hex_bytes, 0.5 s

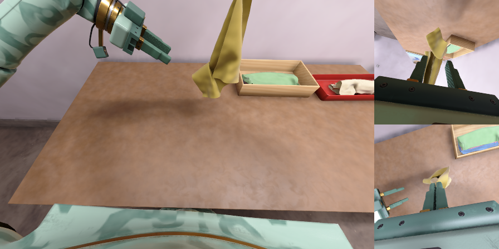R 109 44 369, 2 94 34, 100 -1 -5, 2. L -58 200 353, 78 62 4, -7 2 100, 39. Base. Camera 479, 0 84 54, 100 0 0

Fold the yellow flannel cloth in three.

800800800800800800F967997C2895816789836A4A800800800
